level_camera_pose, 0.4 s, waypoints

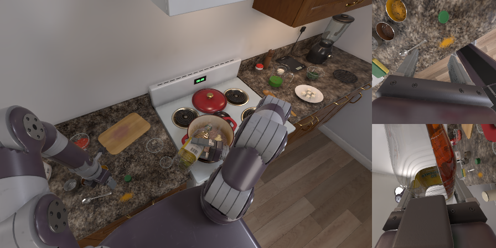R 31 648 361, -98 -4 20, -6 99 -11, 76. L -350 730 230, -1 100 0, 95 1 -31, 68. Camera 1803, 0 80 60, 100 0 0
R508662340402496520494599489076 L412682308499600500595501469068

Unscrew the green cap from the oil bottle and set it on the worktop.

R508662340402496520494599489073 L412682308500600500595500469068
